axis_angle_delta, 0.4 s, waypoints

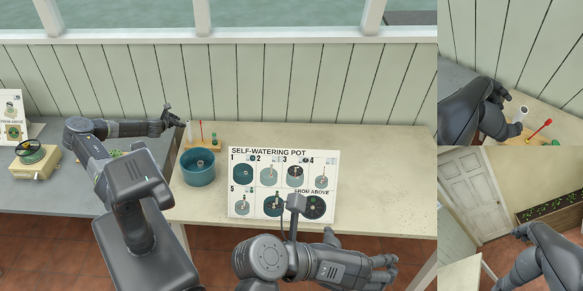R 321 -310 595, 78 26 -56, 36 -93 7, 96, tips 15 -12 123, 21 106 124, 4 106 125, -13 107 122, -28 104 102. L 397 688 186, 77 -1 -64, -1 -100 1, 29, tips 15 -16 124, 15 -77 125, 6 -43 75, -10 -40 66, -21 -39 59. Base. Camera -38 -465 1173, 35 64 -69, 85 -53 -6

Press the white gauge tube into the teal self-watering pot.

right position: 0.0 -0.1 0.0; rotation: 0.96 -0.01 -0.28 0.1
left position: 0.0 0.4 -0.4; rotation: 0.30 0.18 0.94 0.8; gripper: 2.9; thumb: 0.0 0.0 0.0; index: 0.0 0.0 0.0; middle: 0.0 0.0 0.1; ring: 0.0 0.0 -0.1; little: 0.1 0.0 0.0
base: 0.0 0.0 0.0
